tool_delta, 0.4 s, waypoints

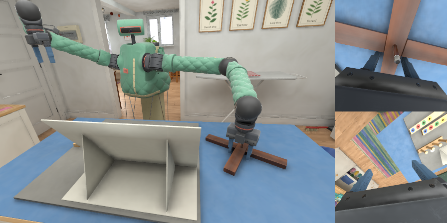R -618 53 805, 0 100 0, 87 0 -49, 110. L 282 436 509, 0 100 0, 78 0 -62, 60. Base. Camera 449, -2 41 91, 100 4 0

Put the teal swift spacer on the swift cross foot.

R500500500500500500500 L500500499500500500513 B500500500
